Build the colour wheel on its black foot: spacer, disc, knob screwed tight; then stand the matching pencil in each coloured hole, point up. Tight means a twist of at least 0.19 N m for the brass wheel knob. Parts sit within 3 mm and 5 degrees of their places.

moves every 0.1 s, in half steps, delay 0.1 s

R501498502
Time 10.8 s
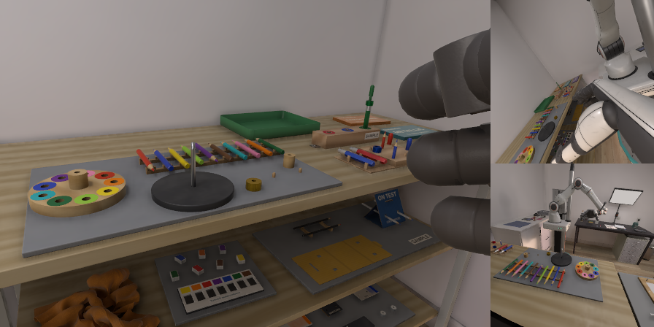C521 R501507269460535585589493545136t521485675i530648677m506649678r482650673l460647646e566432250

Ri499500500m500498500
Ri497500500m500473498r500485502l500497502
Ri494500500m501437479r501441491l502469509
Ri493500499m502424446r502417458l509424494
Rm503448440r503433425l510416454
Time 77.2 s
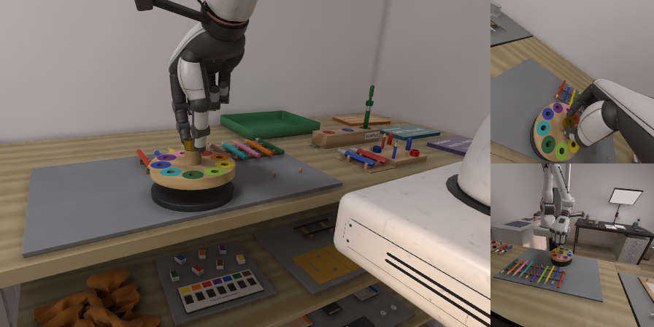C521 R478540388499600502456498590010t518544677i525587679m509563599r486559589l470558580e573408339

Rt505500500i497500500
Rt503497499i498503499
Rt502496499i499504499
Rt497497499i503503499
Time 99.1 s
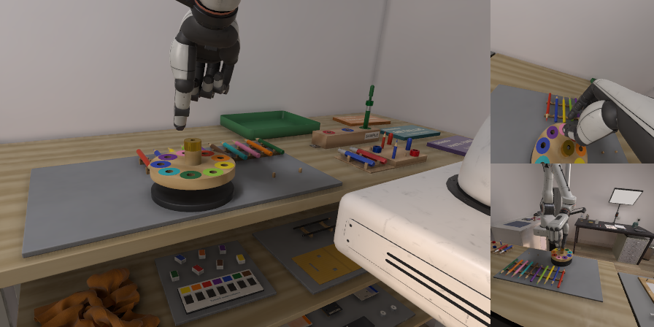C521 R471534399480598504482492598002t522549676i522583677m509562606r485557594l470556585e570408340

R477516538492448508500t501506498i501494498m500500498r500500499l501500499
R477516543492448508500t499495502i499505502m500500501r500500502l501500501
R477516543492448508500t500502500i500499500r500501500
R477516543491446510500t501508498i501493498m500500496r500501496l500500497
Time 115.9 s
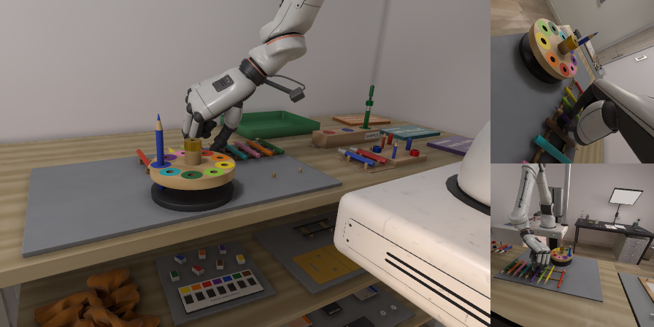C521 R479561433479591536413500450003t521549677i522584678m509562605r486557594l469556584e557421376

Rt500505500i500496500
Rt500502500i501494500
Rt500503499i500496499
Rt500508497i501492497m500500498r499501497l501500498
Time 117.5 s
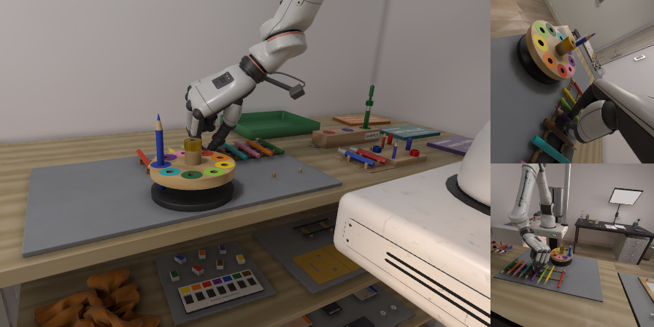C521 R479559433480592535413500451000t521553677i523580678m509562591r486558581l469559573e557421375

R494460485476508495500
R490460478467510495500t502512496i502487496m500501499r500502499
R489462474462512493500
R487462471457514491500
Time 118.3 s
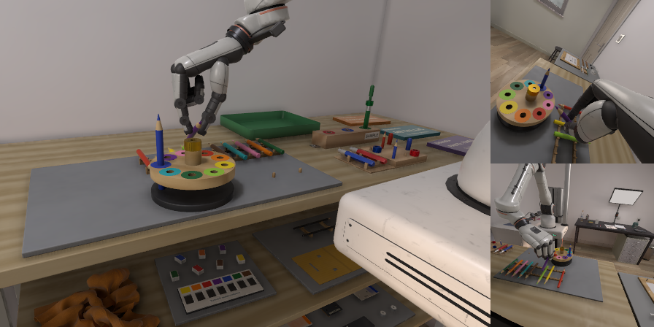C521 R474542419493598482405487472000t521553676i523580678m509564589r486561580l469560572e557422376

R485466461441520491500
R485468461441520489500
R486468458439520490500
R486472458440520492500
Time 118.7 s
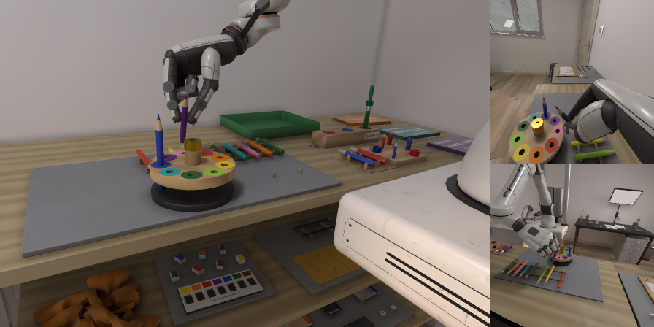C521 R471534409495582443401488492000t521553676i523580678m509564589r486561580l469560572e553427382

R486476458440520492500
R487480460441518491500
R489492465453516492500
R494502472464512494500
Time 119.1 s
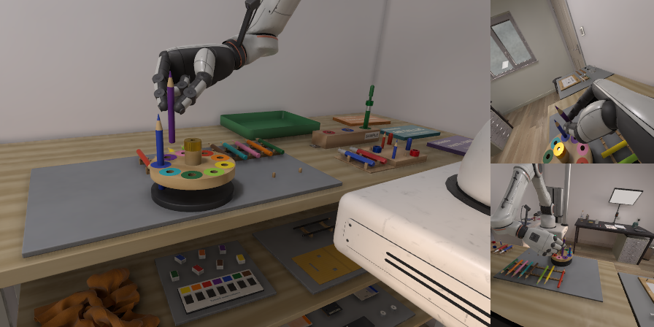C521 R468528398490552415400496509000t521553676i523580678m509564589r486561580l469560572e550432387

R497510484480506498500
R499516494491502500500
R501512497
R502506499
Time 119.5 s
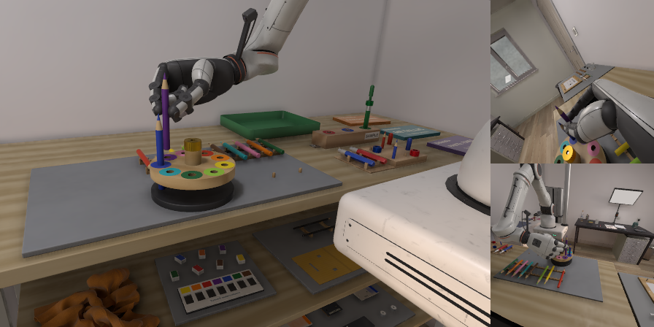C521 R467530395488540409401500513000t521553676i523580678m509564589r486561580l469560572e548436390

R502502499
hold
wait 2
R502500499
R501504502
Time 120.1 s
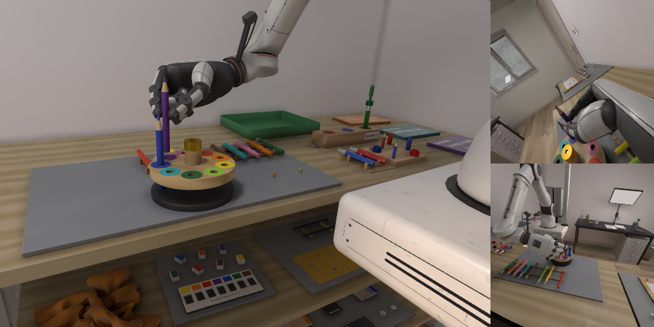C521 R467531395488540409401500513000t521553676i523580678m509564589r486561580l469560572e548436391

R501506502502502499500
R501508502
R503508501502500499500
R503510501
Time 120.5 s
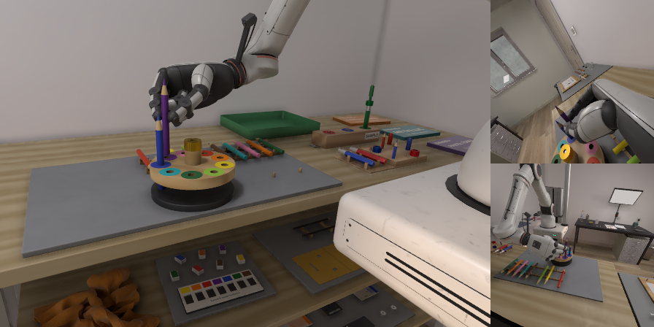C521 R466533396487541410401500514000t521553676i523580678m509564589r486561580l469560572e548436391

R502510499
R502510499
R502508499
R504508498
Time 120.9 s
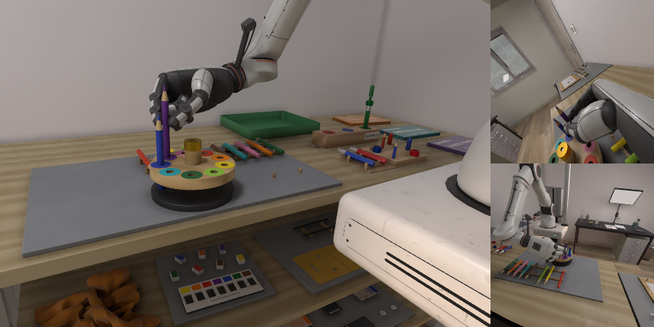C521 R466535396488542410401500514000t521553676i523580678m509564589r486561580l469560572e547438392

R504508498
R502510499
R502510499
R502508499
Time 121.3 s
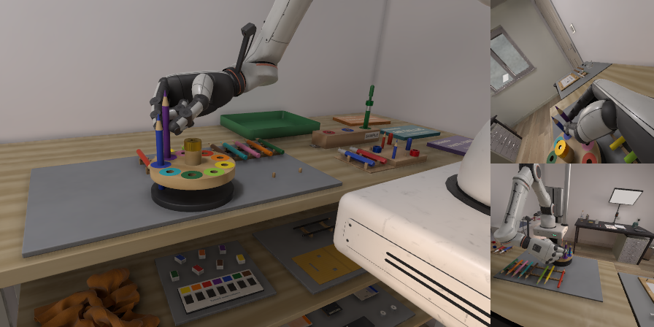C521 R466537396488542410401500514000t521553676i523580678m509564589r486561580l469560572e546439393

R502508499
R502510499
R502510499
R502508499
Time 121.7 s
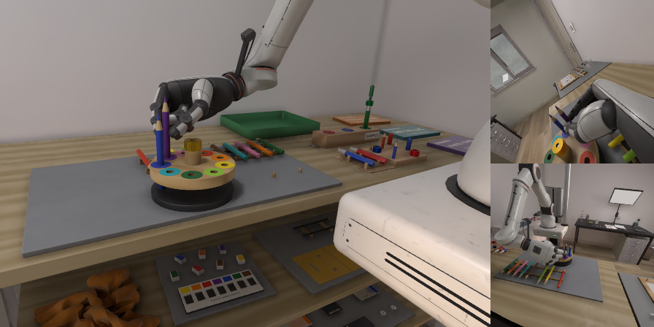C521 R466540396488542410401500514000t521553676i523580678m509564589r486561580l469560572e546441394

R502508499
R502508499
R504508498
R504508498
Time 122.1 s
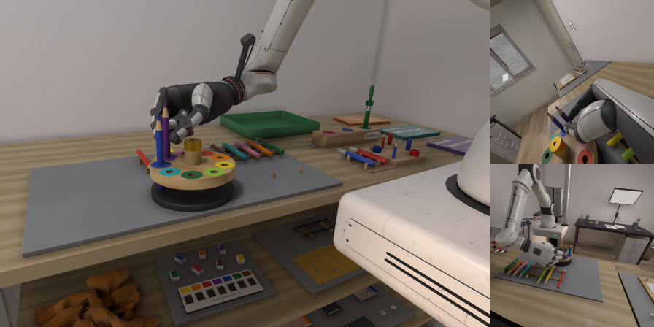C521 R466542396488542410401500514000t521553676i523580678m509564589r486561580l469560572e545442395

R502510499
R500510500
R502506499
hold
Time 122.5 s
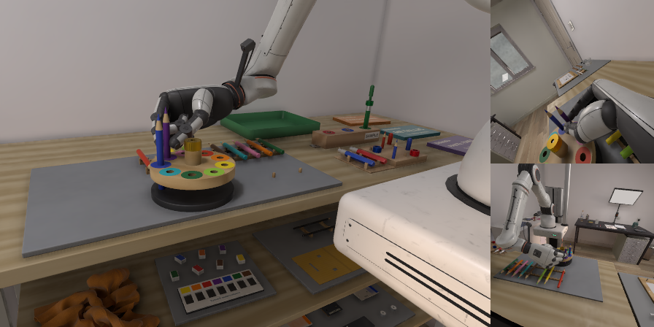C521 R466545396488542410401500514000t521553676i523580678m509564589r486561580l469560572e544444396

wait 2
Rt501506498i501494498
Rt499500500i500499500
Rt500499500i500501500
Rt500499500i500502500
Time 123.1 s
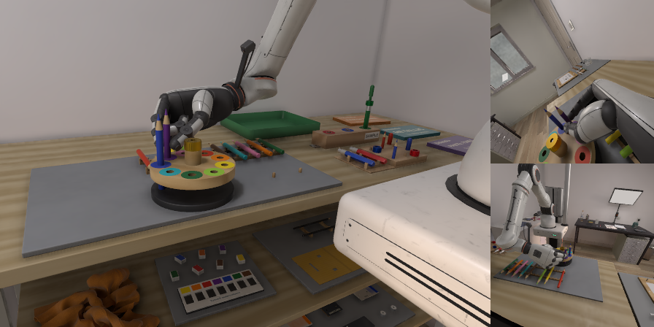C521 R467545396488542410401500514000t521551677i523581679m509564589r486561580l469560572e544444396

Rt501498500i500502500
Rt500498500i499503500
Rt500497500i499503500
Rt500499500m500501504r500500504l500500503
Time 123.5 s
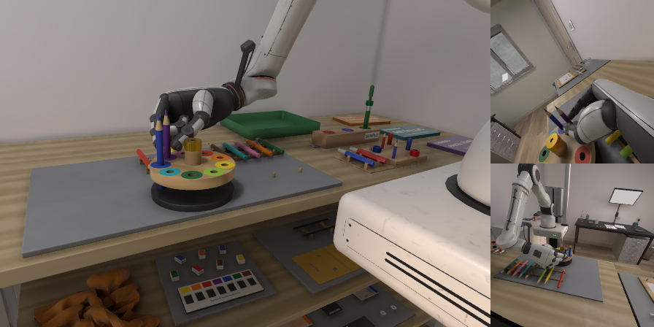C521 R467545396488542410401500514003t521549677i522583679m510564589r486561580l469560572e544444396

Rm500498509r500499506l501497507
Rm499499506r500498505l502495506
Rm499498509r500497508l501497506
Rm499499507l500500504
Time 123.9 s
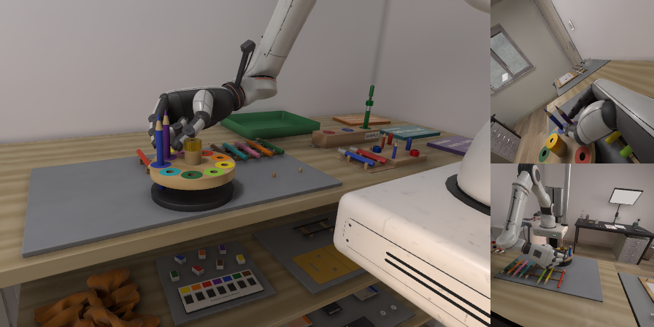C521 R466545396488542410401500514005t521548677i522586679m509563596r486560586l470557578e544444396

R503496501m500499507r500498505l500501504
R502490505m500500503r500500503l500500503
R505480517503498501500m500500502r500500502
R509472531508496503500l501499501
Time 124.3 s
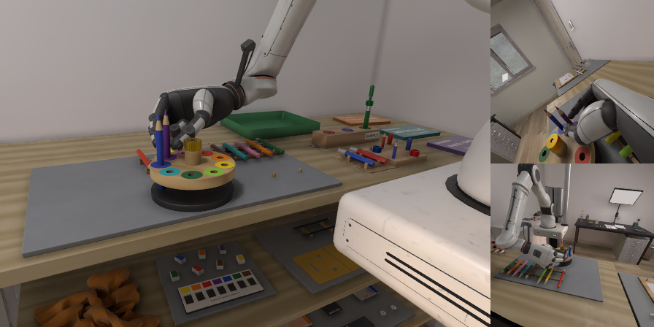C521 R467544396488542410401500514004t521548677i522586679m509561604r486557593l469556584e545443396

R517474545518492507500
R525482561531486511500
R532494573542480510500
R535504581549474511500
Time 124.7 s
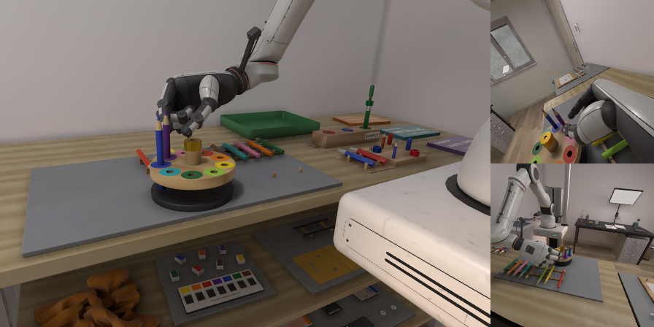C521 R470540407491553416400494507004t521548677i522586679m509561605r486557594l470555585e548442396

R536512582548472510500
R536516582547470508500
R538520582547468508500
R537522580545466504500
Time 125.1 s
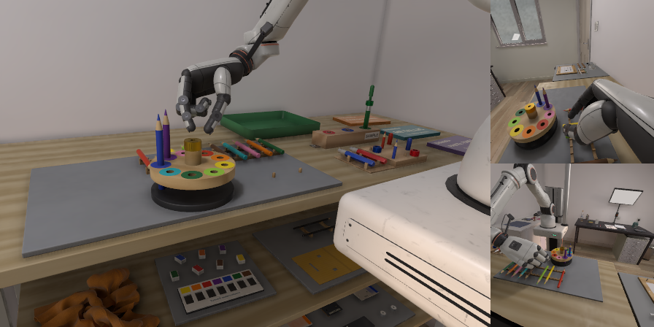C521 R478544426501579439402488484004t521548677i522586679m509561605r486557594l470555585e550443399

R536526578542466501500
R534528572538468501500
R527526556530474500500
R518520536522484499500
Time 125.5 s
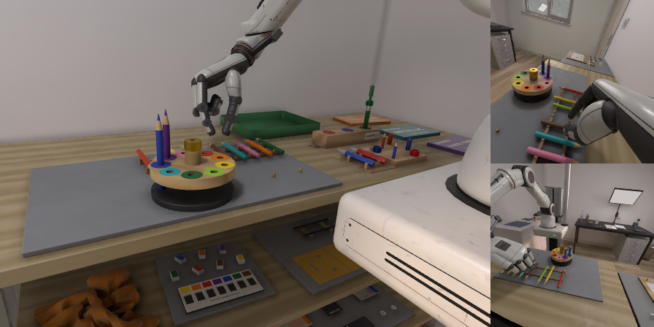C521 R486551445510594467410494457004t521548677i522586679m509561605r486557594l470555585e550448402

R510514518513490499500
R505506507
hold
hold
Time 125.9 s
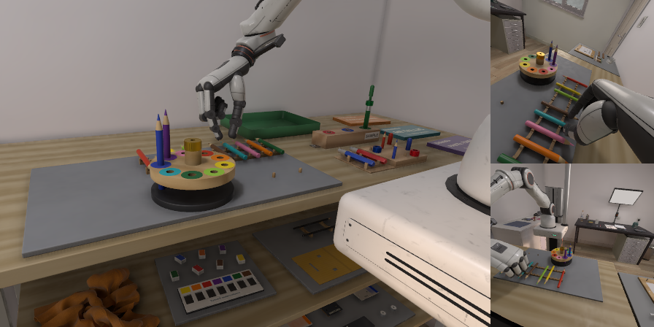C521 R489554451513597477414500450004t521548677i522586679m509561605r486557594l470555585e550449403

hold
hold
hold
R501498497
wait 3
R502502499
R504506498500502500500
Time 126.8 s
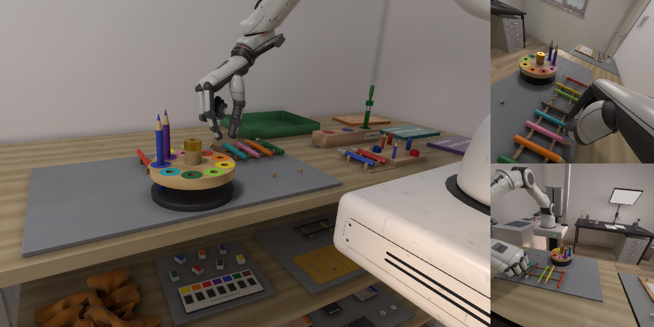C521 R489554451513597478414500449004t521548677i522586679m509561605r486557594l470555585e550449403

R504514500
R504518500500502500500
R502520499
R502518499
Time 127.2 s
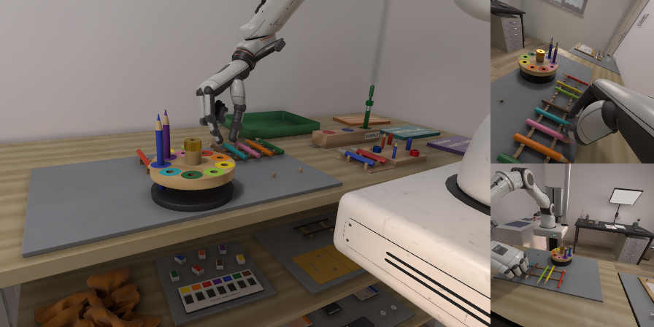C521 R489557451513597477413500451004t521548677i522586679m509561605r486557594l470555585e550450404

R502512499
R502506499
R501502497
hold
